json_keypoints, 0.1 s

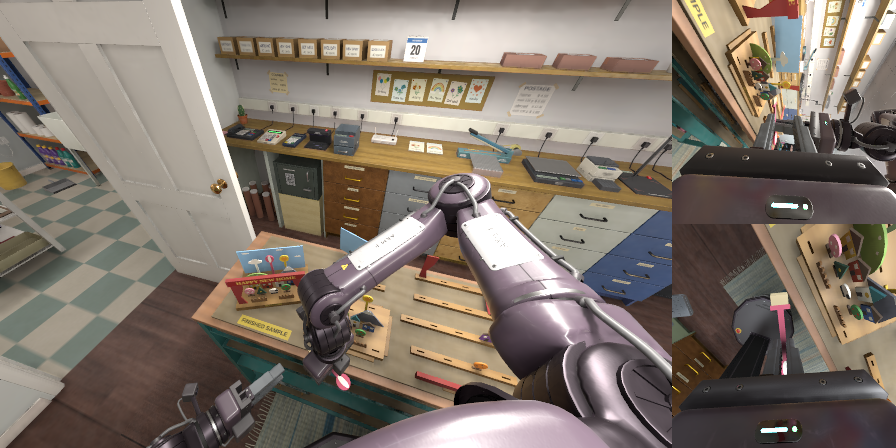R 291 -76 155, 0 0 -100, 42 -91 0, 6. L 311 42 191, 38 -89 -24, 4 -24 97, 26. Base. Head -22 42. Camera 119 -17 776, 69 -29 -66, -38 -93 1
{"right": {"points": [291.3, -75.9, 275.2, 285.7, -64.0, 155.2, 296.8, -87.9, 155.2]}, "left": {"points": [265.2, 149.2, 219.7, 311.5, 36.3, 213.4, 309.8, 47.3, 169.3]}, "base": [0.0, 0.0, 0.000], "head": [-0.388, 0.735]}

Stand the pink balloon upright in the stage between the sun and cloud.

{"right": {"points": [291.5, -75.8, 274.9, 287.3, -66.9, 154.9, 296.0, -84.9, 154.9]}, "left": {"points": [250.6, 120.6, 180.4, 299.7, 9.2, 190.1, 299.3, 14.4, 144.8]}, "base": [-0.1, -0.1, 0.000]}
